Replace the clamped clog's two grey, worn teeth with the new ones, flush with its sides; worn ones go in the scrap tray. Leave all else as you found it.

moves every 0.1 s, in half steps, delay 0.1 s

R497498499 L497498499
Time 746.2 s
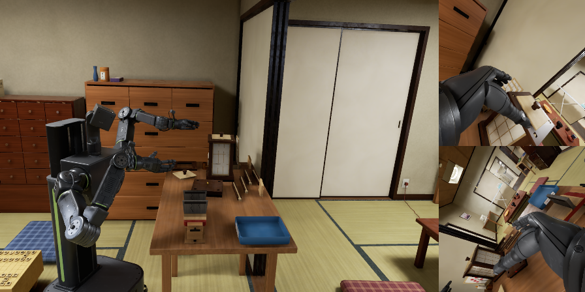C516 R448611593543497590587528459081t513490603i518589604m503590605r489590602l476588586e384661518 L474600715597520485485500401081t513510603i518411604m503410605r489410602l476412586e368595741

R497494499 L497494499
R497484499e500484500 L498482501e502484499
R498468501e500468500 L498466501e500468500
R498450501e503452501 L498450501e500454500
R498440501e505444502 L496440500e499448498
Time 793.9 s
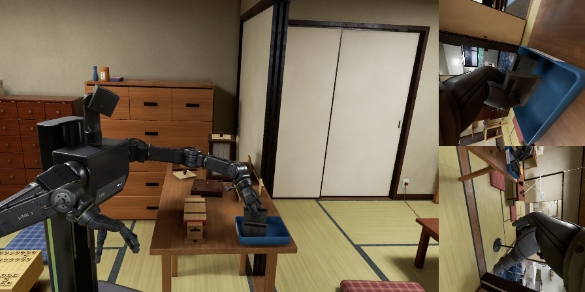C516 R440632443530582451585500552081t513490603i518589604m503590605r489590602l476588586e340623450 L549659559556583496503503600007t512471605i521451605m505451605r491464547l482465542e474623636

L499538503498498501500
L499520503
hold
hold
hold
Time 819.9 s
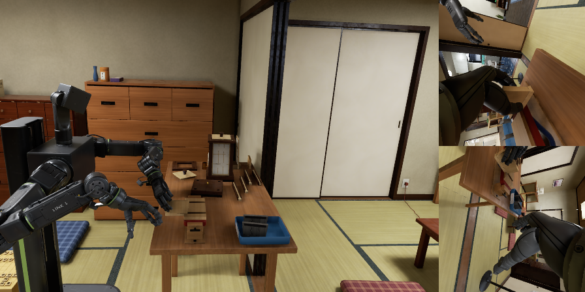C516 R450632477545582465561500579081t513490603i518589604m503590605r489590602l476588586e354623448 L456650553559580502491505599032t512483605i520439605m505439605r492466555l482467550e423619650

L458528513508500463500
L472532517508500459500e496526501
L478532517508502459500
L487530516507502461500
L495526515505502468500
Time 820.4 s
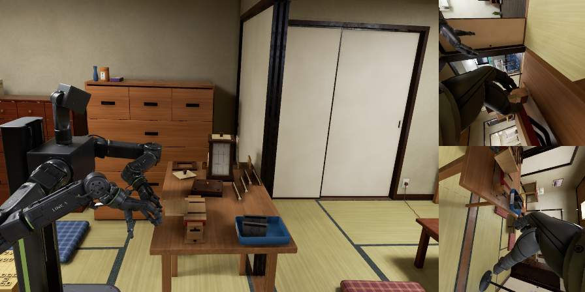C516 R450632477545582465561500579081t513490603i518589604m503590605r489590602l476588586e354623448 L448655555578562505492502600032t512483605i520439605m505439605r492466555l482467550e422624650

L509518512503500480500
L520510508
L527504505
L527500505
L525498506
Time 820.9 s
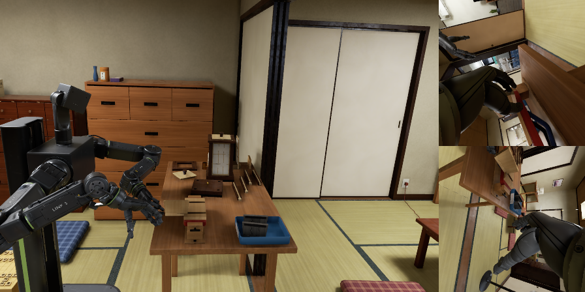C516 R450632477545582465561500579081t513490603i518589604m503590605r489590602l476588586e354623448 L450658557586550506493500600032t512483605i520439605m505439605r492466555l482467550e421628652

L531496508
L540498509m500496503
L541500508m500495503
L539498507
L541498508e502486499
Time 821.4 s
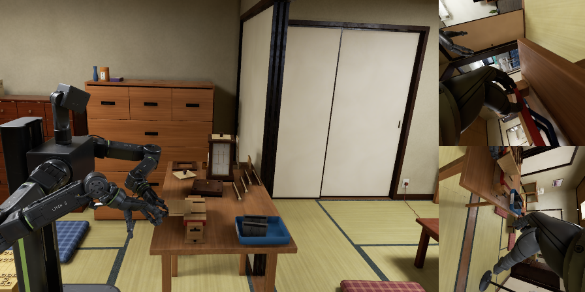C516 R450632477545582465561500579081t513490603i518589604m503590605r489590602l476588586e355623448 L455658558586550505494500600030t512483605i520439605m506442603r492466555l482467550e420627653

L548498510m499494504
L554500508m499493505
L550502507m498493505
L546500509
L545502511m498491506
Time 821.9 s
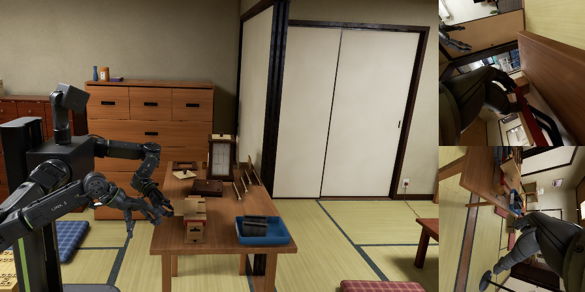C516 R450632477546582465561500579081t513490603i518589604m503590605r489590602l476588586e354623448 L461658558586550504495500600030t512483605i520439605m507442602r492466555l482467550e421625653

L533504507m497493504
Lm498497501
hold
Lm498498501
hold
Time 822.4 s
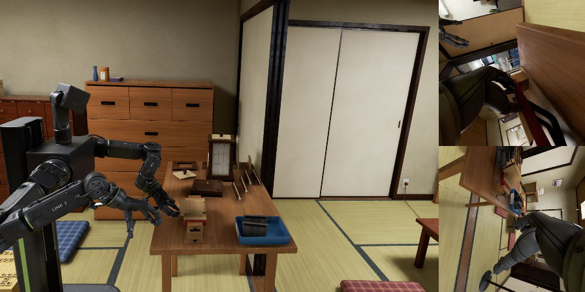C516 R450632477545582465561500579081t513490603i518589604m503590605r489590602l476588586e355623448 L465658559586550505494500600032t512483605i520439605m506437606r492466555l482467550e421625653

hold
L515498505m498499501
L521498505
L528498507
L531498508
L531498508
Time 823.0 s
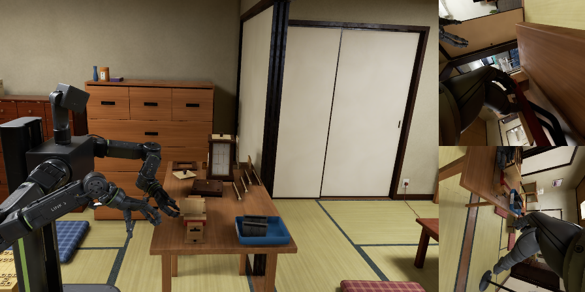C516 R450632477546582465561500579081t513490603i518589604m503590605r489590602l476588586e354623448 L466658558586550505495500600031t512483605i520439605m506439604r492466555l482467550e421624653

Lm497497504
L527500509
Lm497497504
hold
Lm499499502
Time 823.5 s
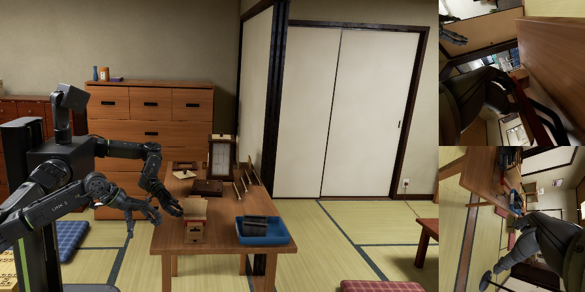C516 R450632477545582465561500579081t513490603i518589604m503590605r489590602l476588586e355623448 L469658559587550505494500600032t512483605i520439605m505438605r492466555l482467550e421624653

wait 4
L511500507m500499501
hold
hold
L508502505
hold
hold
hold
Ri501500500r500493501l500499501
Rm501500500r500468497l501483506
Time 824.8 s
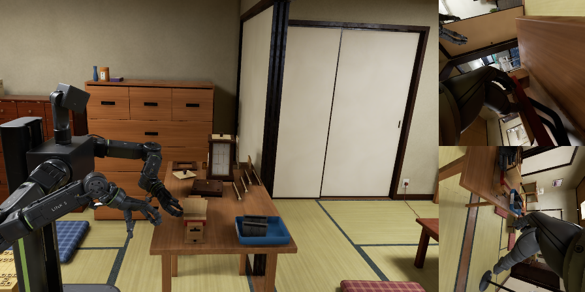C516 R450632477545582465561500579081t513490603i518589604m503590605r489590602l476588586e355623448 L469658559587550505494500600032t512483605i520439605m505438605r492466555l482467550e421624653

Ri502500500m502500500r501447475l505456499
Rr502456458l506448476 Lm499500502
Rr501478462l504466460
Rl501489469
Rl500501486
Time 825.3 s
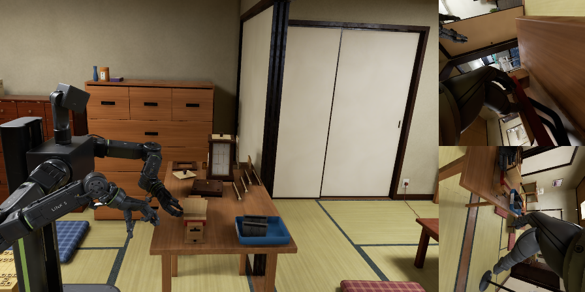C516 R450632477545582465561500579081t513490603i520589604m505590605r491534565l482532566e355623448 L469658559587550505494501600032t512483605i520439605m505438605r492466555l482467550e421624653

Rl500500496
Rt500505501i500492501m500494500r500501496l500500497 L501500504
Rt500511501i500486501m500489500 L485494501501496504500
Rt500512501i500487500m500488500 L479484495500498511500
Rt500512500i500489500m500488500 L478468487499498522500
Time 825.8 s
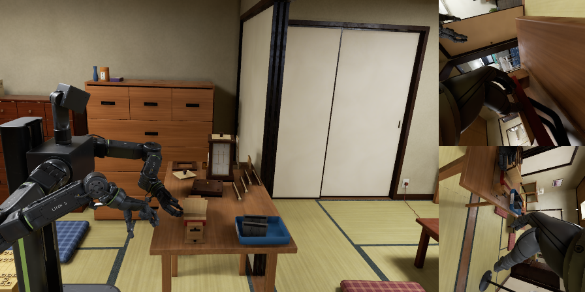C516 R450632477545582465561500579075t513495604i520580606m505584605r491534556l482533550e355623448 L469658559586550506493500600032t512483605i520439605m505438606r492466555l482467550e421624653

Rt500512500i500488500m500488500 L482454481497500533500m501501499
Rt500512500i500488500m500488500 L488446479497500539500m501501498
Rt500512500i500490500m500488500 L494446479496500540500
Rt500510500i500495500m500495500 L496452482496500536500e505440479
Rt500503500i500497500m500495500 L495464487497500527500e504460482
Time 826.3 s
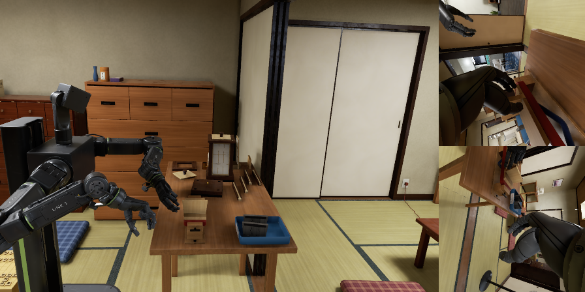C516 R450632477545582465561500579037t513513605i520562605m505565605r491534556l482533550e354623448 L466650555573568506493500600031t512483605i520439605m505439605r492466555l482467550e423614650

Rt500503500m500497500 Le501476491
Rt501509498i500494499m500494499r500500499l501500499
Rt500501500i500499500m500499500r501500500l501500500 L498498501
Rt500499500i500501500
L498500501500500500500
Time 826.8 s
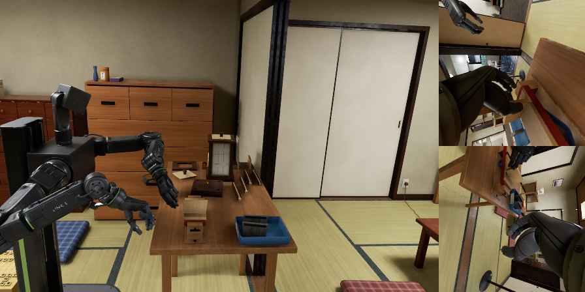C516 R450632477545582465561500579023t513522604i520557605m505558605r492534555l482533550e355623448 L465646553564576505493500600031t512483605i520439605m505439605r492466555l482467550e423608648

R498496501e500494500 L499496503e501498497
R498486501e500484500 L499488503e500490500
R499472503e500470500 L499474503e500476500
R497458503e500458500 L496458501e501462497
R497444503e502446499 L496444501e501448497
R496434501e504442499 L496432501e499440498
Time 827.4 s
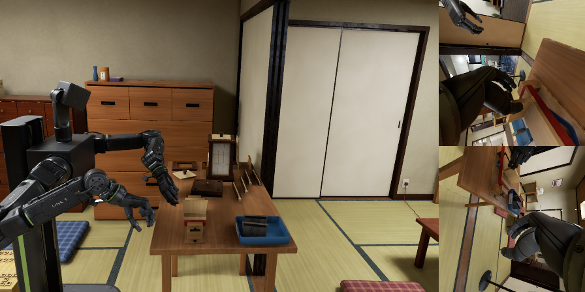C516 R451628477545582465561500579027t513519604i520559605m505559605r492534556l482533550e355619448 L465642553564576505493500600031t512483605i520439605m505439605r492466555l482467550e423605648

R498442501e504448499 L499442503e499448498
R498454501e502456499 L499454503e501458497
R499456503e502458499 L499458503e502460499
R497452503e502454499 L498452501e502454499
R497450503e502452499 L496450501e501454497
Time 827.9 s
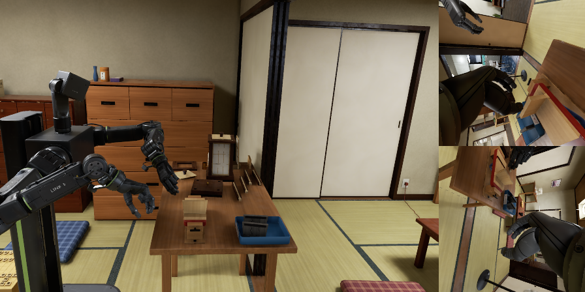C516 R451616477545582465561500579027t513519604i520559605m505559605r492534556l482533550e355609448 L465630553564576505493500600031t512483605i520439605m505439605r492466555l482467550e423594648

R496452501e500454500 L496452501e501456497
R498452501e500450500 L499452503e501454497
R498448501e500448500 L499450503e499450498
R499452503e500450500 L499452503e499452498
R497452503e502452499 L496452501e502452499
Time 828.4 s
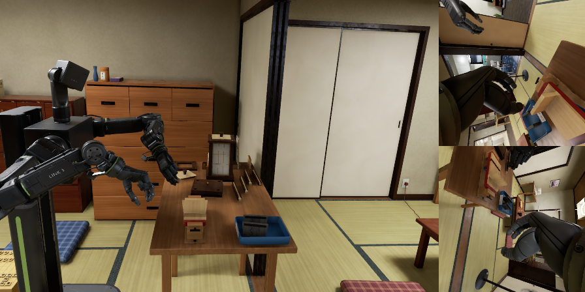C516 R451606477545582465561500579027t513519604i520559605m505559605r492534556l482533550e355598448 L465620553564576505493500600031t512483605i520439605m505439605r492466555l482467550e423583648

R497452503e500450500 L496450501e501452497
R496448501e500448500 L498450501e501450497
R498452501e500448500 L499454503e501454497
R499462503e498456501 L499464503e502462499
R499478503e496472500 L497478503
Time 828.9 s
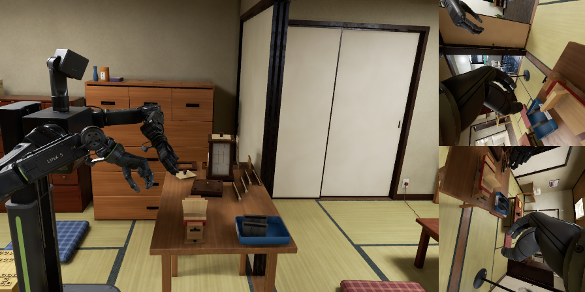C516 R450595477545582465561500579027t513519604i520559605m505559605r492534556l482533550e355588448 L465609553564576505493500600031t512483605i520439605m505439605r492466555l482467550e423573648

hold
hold
hold
hold
hold
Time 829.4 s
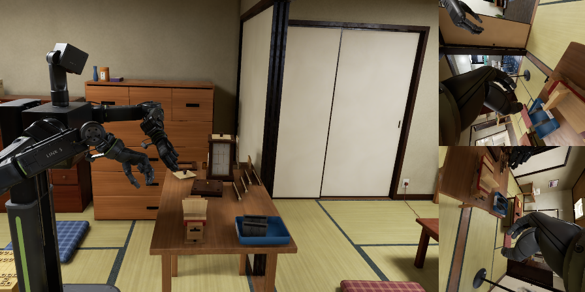C516 R451593477545582465561500579027t513519604i520559605m505559605r492534556l482533550e354584448 L465607553564576505493500600031t512483605i520439605m505439605r492466555l482467550e423570648

L496498500498500501500
L489502493495502504500
L479506482489506506500e502528495
L465510468483508511500e501544497
L452512458476512515500e501564491
L441510449466514519500e497580492
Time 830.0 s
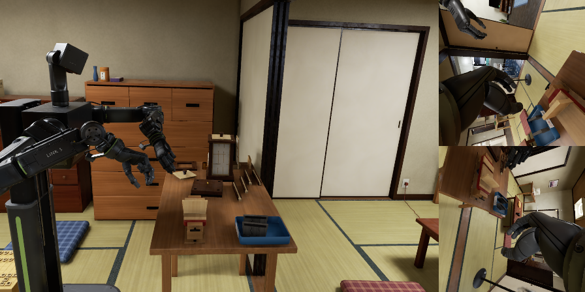C516 R451593477545582465561500579027t513519604i520559605m505559605r492534556l482533550e354584448 L461608549561579497496507600031t512483605i520439605m505439605r492466555l482467550e423573647

L432504444459514522500e491600493
L429496445452512526500e483616487
L429486452445510529500e470630488
L435476462439506531500e457640486
L447466477433500533500e439646486
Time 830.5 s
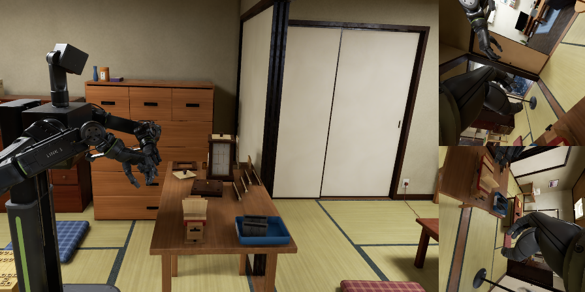C516 R451593477545582465561500579027t513519604i520559605m505559605r492534556l482533550e354584448 L446608536544583465500539592031t512483605i520439605m505439605r492466555l482467550e421595645

L463462499430494535500e422650484
L483464523428486535500e401648485
L504472550428476535500e384644485
L521484575432468536500e366634483
L534504603436460534500e349620483
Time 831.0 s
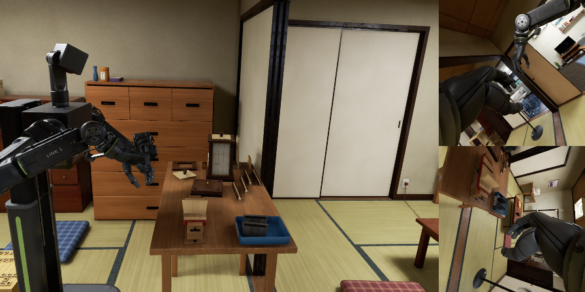C516 R451593477545582465561500579027t513519604i520559605m505559605r492534556l482533550e354584448 L441600537529564429478577560031t512483605i520439605m505439605r492466555l482467550e404626643

L539528624442452534500e336604482
L538552644450446533500e327584483
L530574657459442532500e323564482
L519590666469440531500e323544482
L502600668479440529500e329526482
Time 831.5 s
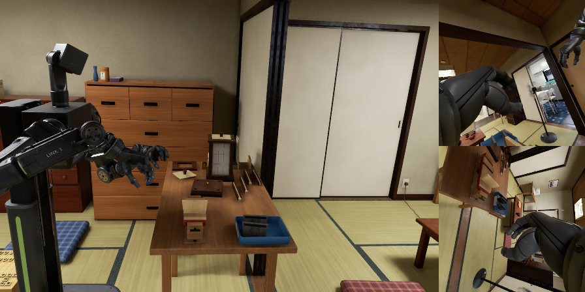C516 R451593477545582465561500579027t513519604i520559605m505559605r492534556l482533550e355584448 L449608566544542421444582513031t512483605i520439605m505439605r492466555l482467550e370647640

L484604664487442528500e338510483
L470602654494446525500e351496483
L458594641500452523500e366486483
L455582625503458520500e383480484
L452568607506466517500e403476485
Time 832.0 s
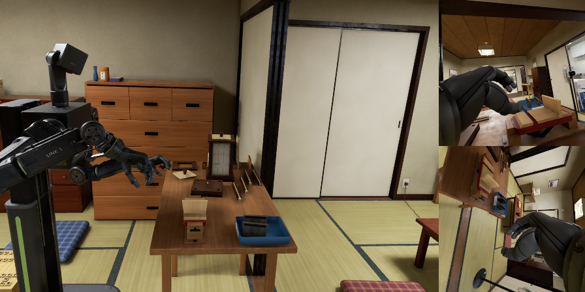C516 R450593477545582465561500579027t513519604i520559605m505559605r492534556l482533550e355584448 L445630600564548439430570482031t512483605i520439605m505439605r492466555l482467550e335650638

L455554587507472512500e422476486
L464540564506480511500e441480490
L475526543505486507500e463486492
L485512523e481492494
L493504511501496502500e492498496
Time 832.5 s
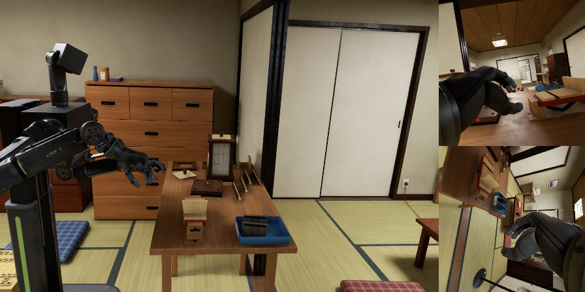C516 R450593477545582465561500579027t513519604i520559605m505559605r492534556l482533550e355584448 L438640616568555453429564472031t512483605i520439605m505439605r492466555l482467550e319645636

L497500503e499500496
hold
hold
R497498503
R498502507506502500500
R499506515517506500500
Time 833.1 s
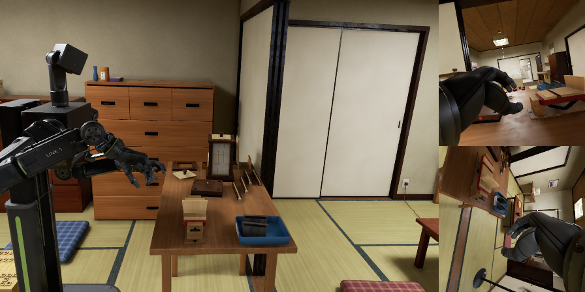C516 R450593477545582465561500579027t513519604i520559605m505559605r492534556l482533550e355584448 L437640616569556454429564472031t512483605i520439605m505439605r492466555l482467550e318645636

R502514529534510500500
R506520545554516501500
R508524561575520502500e492540507
R511524577598526506500e493554511
R512520591619528511500e495564515
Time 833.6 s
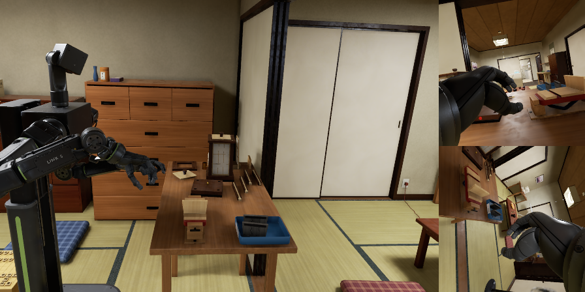C516 R451597484542590486568479570027t513519604i520559605m505559605r492534556l482533550e353587449 L437640616569556453429564472031t512483605i520439605m505439605r492466555l482467550e318645636

R517510603639530519500e496568518
R518496606657530527500e500576523
R521478608673526536500e507582530
R524466600688522546500e516590537
R527458586702514556500e526592546
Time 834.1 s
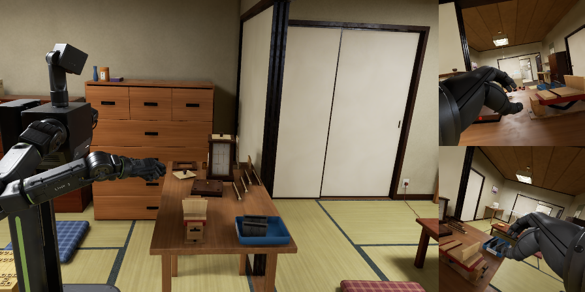C516 R455598508535567566585448508027t513519604i520559605m505559605r492534556l482533550e353602453 L437640616569556454429564472031t512483605i520439605m505439605r492466555l482467550e318645636

R533460571711506563500e535594553
R536472557715496570500e544592561
R540492551719486573500e553586568
R542522551716480576500e561578573
R538550563707476577500e568566575
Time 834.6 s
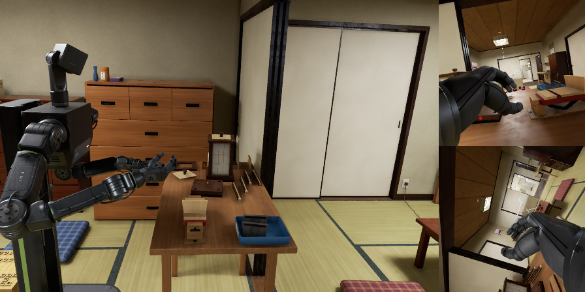C516 R463587523535446577594524474027t513519604i520559605m505559605r492534556l482533550e361621464 L437640616569556454429564472031t512483605i520439605m505439605r492466555l482467550e318645635

R528576581697474577500e573554575
R515594603682474576500e576540574
R498604620666478573500e578530573
R480604631648482571500e575520570
R462600633628486570500e572512567
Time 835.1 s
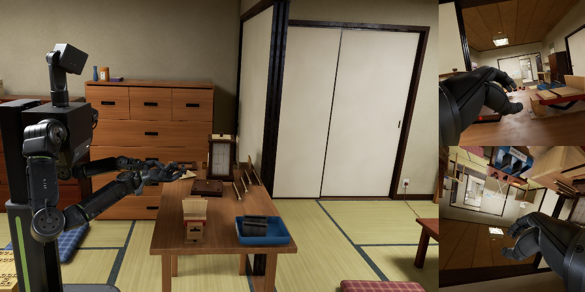C516 R470602538572435477563549559027t513519604i520559605m505559605r492534556l482533550e376633481 L437640616569556454429564472031t512483605i520439605m505439605r492466555l482467550e318645635

R447592628609492564500e565504561
R439582617590496558500e559498555
R436568598572500550500e552496549
R439554578556502541500e542494540
R447542558540502534500e533494532
